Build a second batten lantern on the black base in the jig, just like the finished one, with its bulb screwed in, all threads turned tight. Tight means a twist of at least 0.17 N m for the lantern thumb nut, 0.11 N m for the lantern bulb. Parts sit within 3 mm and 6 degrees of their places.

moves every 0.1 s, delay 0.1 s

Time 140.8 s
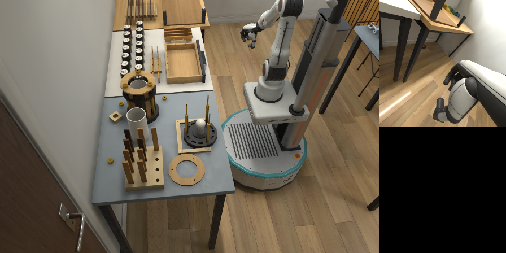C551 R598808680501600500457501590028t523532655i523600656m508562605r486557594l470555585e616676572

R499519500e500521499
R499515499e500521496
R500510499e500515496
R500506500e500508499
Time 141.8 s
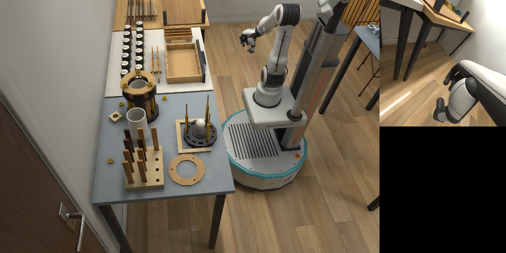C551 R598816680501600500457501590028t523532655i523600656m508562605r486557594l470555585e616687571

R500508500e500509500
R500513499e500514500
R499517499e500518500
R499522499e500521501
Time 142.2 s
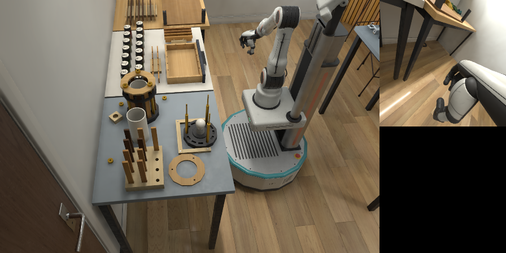C551 R598820680501600500457501590028t523532655i523600656m508562605r486557594l470555585e616691571

R500525500e500522503
R500525500e500522504
R500524500e500521503
R500521499e500521500
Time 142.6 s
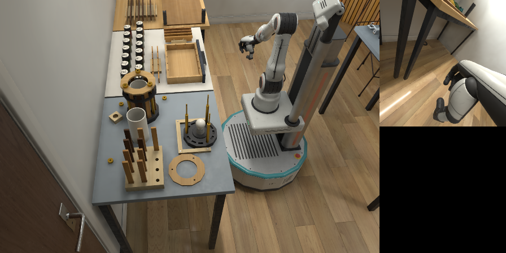C551 R598831681501600500457501590028t523532655i523600656m508562605r486557594l470555585e616700572

R500519499e500521499
R499520499e500521499
R499522500e500521501
R500520500e500520500
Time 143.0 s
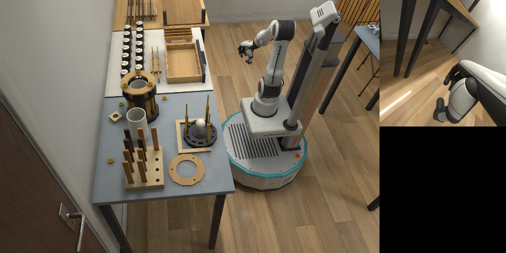C551 R598841680501600500457501590028t523532655i523600656m508562605r486557594l470555585e616709572

R500520500e500520500
R500519499e500520499
R500519499e500520499
R500519500e500520500
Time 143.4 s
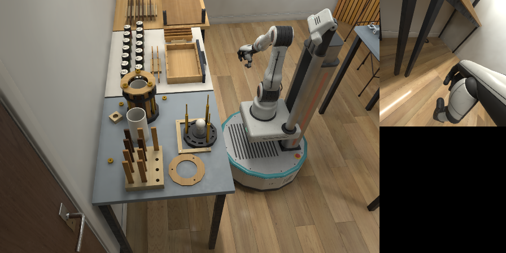C551 R598850680501600500457501590028t523532655i523600656m508562605r486557594l470555585e616718573

R499519500e500520500
R499520500e500520500
R500520499e500521500
R500520499e500521500
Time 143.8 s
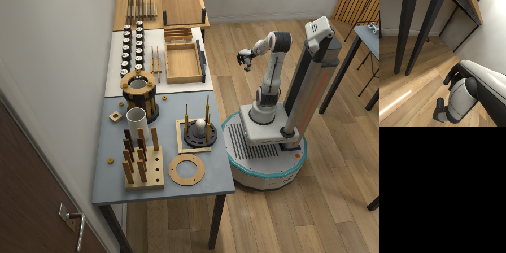C551 R598858680501600500457501590028t523532655i523600656m508562605r486557594l470555585e616727572

R500519500e500521499
R500521500e500521500
R500521500e500521500
R500520499e500521500
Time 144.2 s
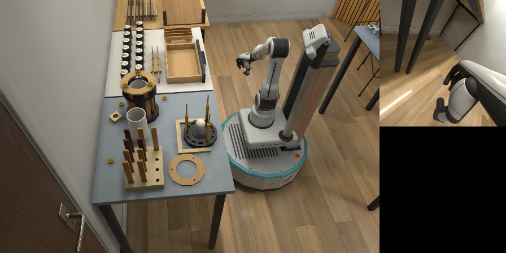C551 R598868680501600500457501590028t523532655i523600656m508562605r486557594l470555585e616736572

R500519499e500520499
R500518500e500520499
R499514500e500520496
R499509500e500515496
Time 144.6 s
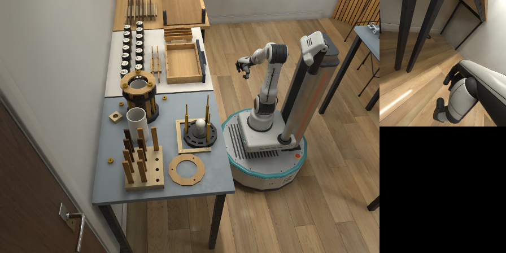C551 R598876680501600500457501590028t523532655i523600656m508562605r486557594l470555585e616745572

R500504500e500507498
R500501500
hold
hold
hold
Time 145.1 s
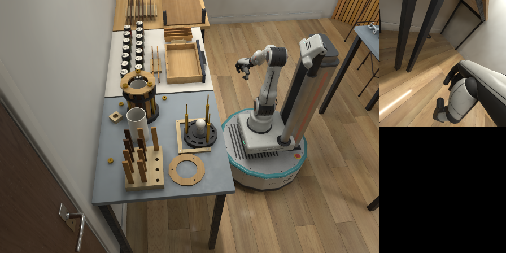C551 R598877680501600500457501590028t523532655i523600656m508562605r486557594l470555585e616749571

hold
B500497500
B500493500
B500488500
B499483500
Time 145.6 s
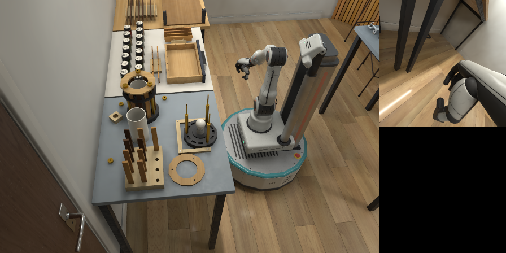C551 R598877682501600500457501590028t523532655i523600656m508562605r486557594l470555585e615749572

B499478500
B499473500
B500469500
B500464500
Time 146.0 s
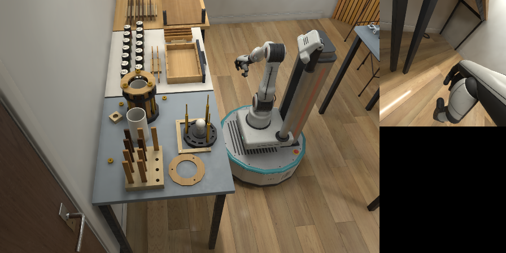C551 R597877691501600500457501590028t523532655i523600656m508562605r486557594l470555585e615749581

B499460500
B499457500
B499453500
B499449500
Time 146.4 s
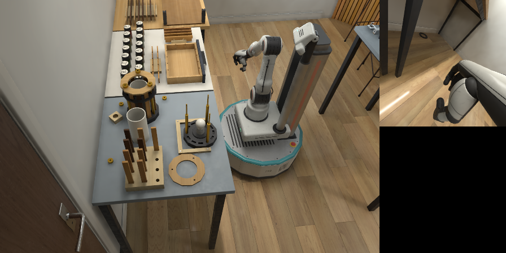C551 R596877708501600500457501590028t523532655i523600656m508562605r486557594l470555585e613749598

B498445501
B498442501
B499438500
B499436500
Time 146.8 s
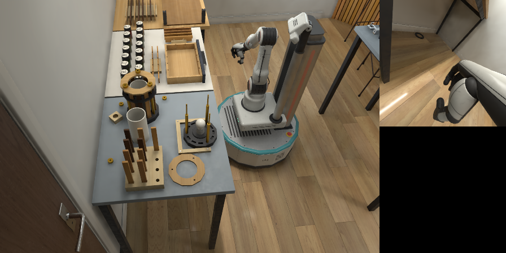C551 R594877731501600500457501590028t523532655i523600656m508562605r486557594l470555585e611749622

B498434500
B498431500
B498429500
B499428500
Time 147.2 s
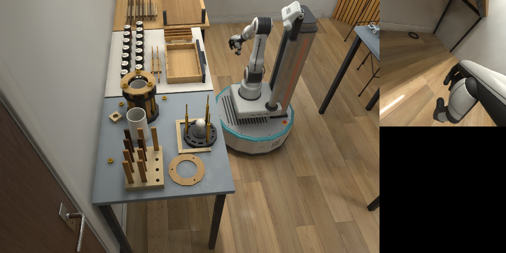C551 R591878760501600500457501590028t523532655i523600656m508562605r486557594l470555585e609749651

B499428500
B498426500
B498425500
B498424501
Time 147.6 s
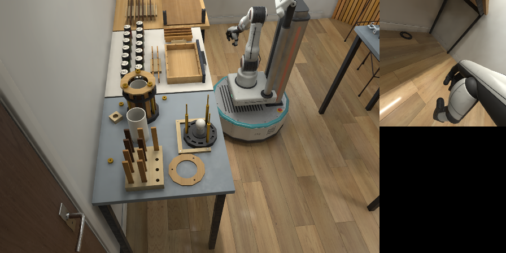C551 R588878791501600500457501590028t523532655i523600656m508562605r486557594l470555585e606749682

B498425501
B498427500
B499427500
B499427500
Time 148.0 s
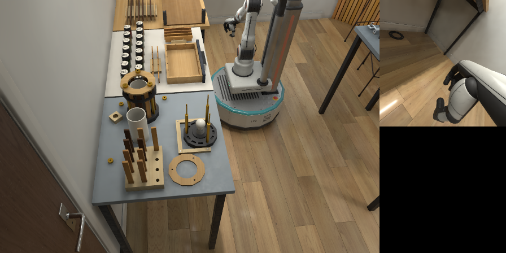C551 R585878824501600500457501590028t523532655i523600656m508562605r486557594l470555585e603749715

B498429500
B498430500
B498431500
B499434500
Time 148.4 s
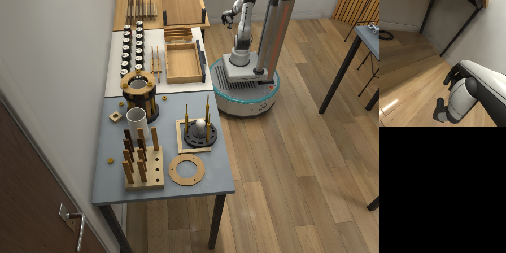C551 R582877856501600500457501590028t523532655i523600656m508562605r486557594l470555585e600749746

B499437500
B499440500
B498443501
B498445501
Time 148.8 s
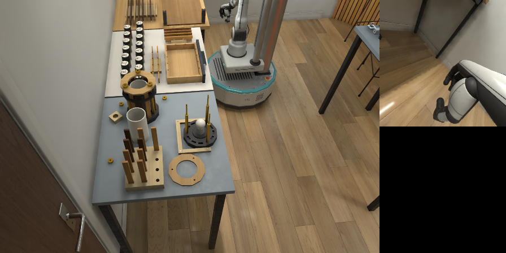C551 R580878883501600499457501590028t523532655i523600656m508562605r486557594l470555585e597749774

B499448500
B499453500
B499457500
B499461500
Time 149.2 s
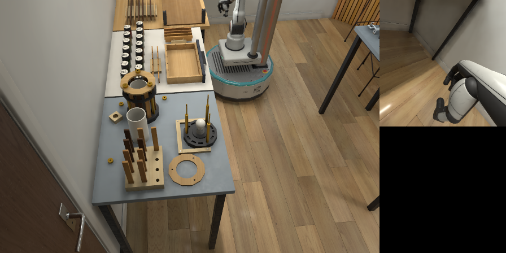C551 R577878906501600500457501590028t523532655i523600656m508562605r486557594l470555585e595749796

B499465500
B499469500
B500474500
B500479500
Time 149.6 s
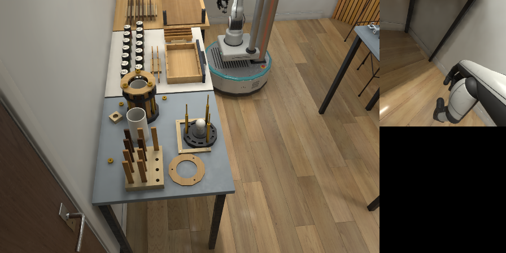C551 R576878921501600500457501590028t523532655i523600656m508562605r486557594l470555585e594749812

B500484500
B499488500
B500493500
hold
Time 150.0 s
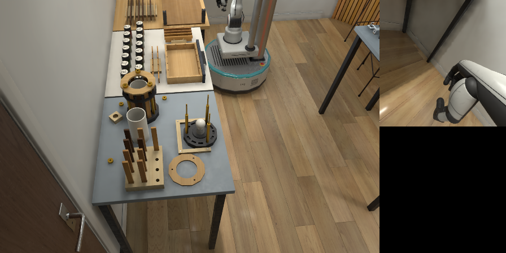C551 R575878928501600500457501590028t523532655i523600656m508562605r486557594l470555585e593749820

hold
hold
hold
R484516505500496500500
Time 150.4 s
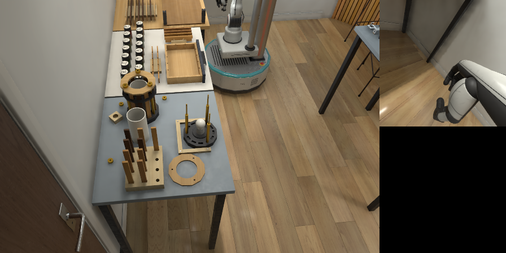C551 R575878929501600500457501590028t523532655i523600656m508562605r486557594l470555585e593749820

R468533511500493500500
R461542512500491500500
R462540512501491500500
R462538512501491501500
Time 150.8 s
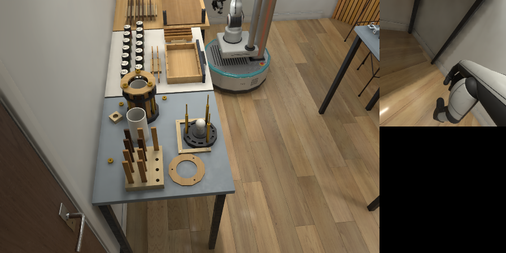C551 R564889933502600499449502586028t523532655i523600656m508562605r486557594l470555585e591751834

R462537512501491501500
R462537513501492501500
R461538513501492501500
R462538513502491501500
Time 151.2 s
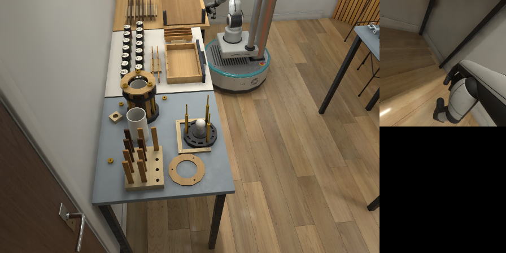C551 R550905937503600498439503579028t523532655i523600656m508562605r486557594l470555585e584759854

R462537513502491502500
R462537513501491502500
R462537513501491501500
R462538513502492501500
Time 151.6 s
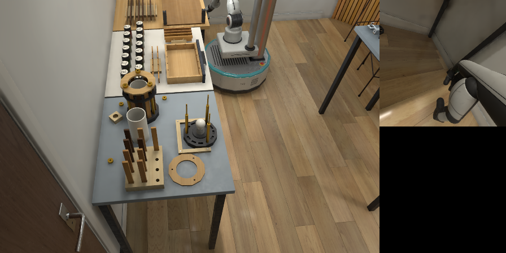C551 R532924942502600498428503570028t523532655i523600656m508562605r486557594l470555585e575772870

R462537513502492502500
R462537513501491502500
R462537513501491501500
R460538511501491501500
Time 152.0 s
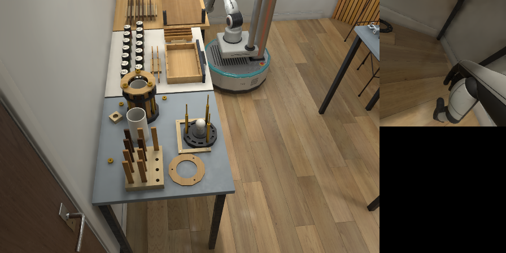C551 R516941947502600499420503559028t523532655i523600656m508562605r486557594l470555585e565788881

R459536508501491502500
R456534504502491502500
R454531499502491502500
R452526492501490502500
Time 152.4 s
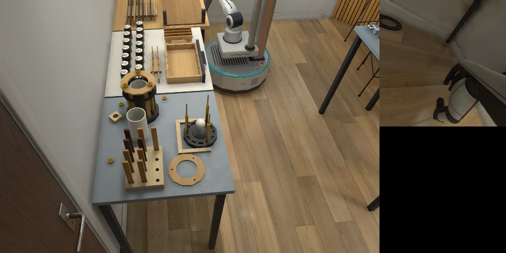C551 R498958950503600499412503548028t523532655i523600656m508562605r486557594l470555585e555807887

R450522486501490501500
R451516479501491501500
R451511473501491502500
R453506470501492502500
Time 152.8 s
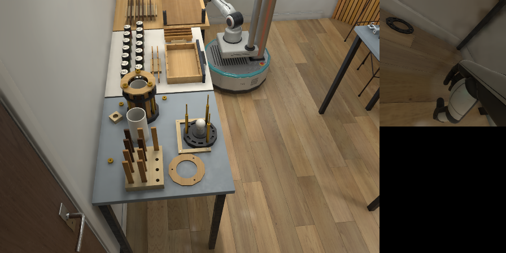C551 R478968944503600499406503535028t523532655i523600656m508562605r486557594l470555585e544820885

R453503466501492501500
R455501465501492501500
R456501464500492501500
R457501465500492501500
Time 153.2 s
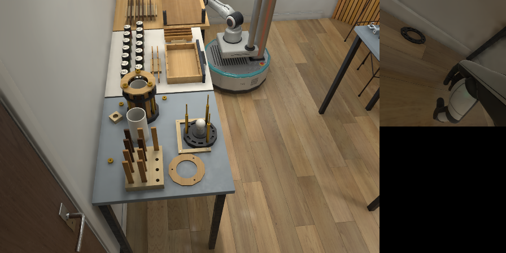C551 R461970931502600500403502524028t523532655i523600656m508562605r486557594l470555585e534825878

R456500464500492501500
R457500464500493501500
R458500466500493502500
R466500473500494501500
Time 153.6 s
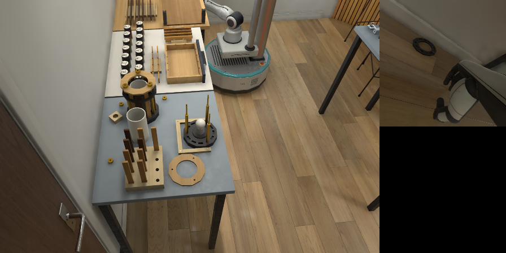C551 R440972913502600500401502511028t523532655i523600656m508562605r486557594l470555585e525829870

R476500480500495501500
R486498490
R496499497
hold
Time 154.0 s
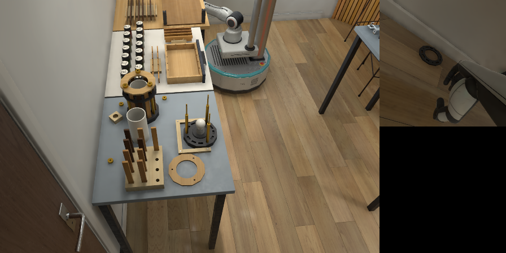C551 R429972904502600501400502504028t523532655i523600656m508562605r486557594l470555585e521833865

hold
hold
hold
hold
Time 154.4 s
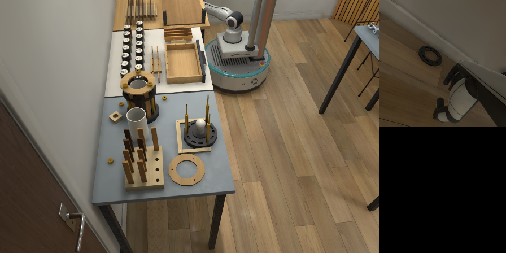C551 R429972904501600501400501504028t523532655i523600656m508562605r486557594l470555585e521833865

R500498501
hold
hold
hold
R502500478500492500500
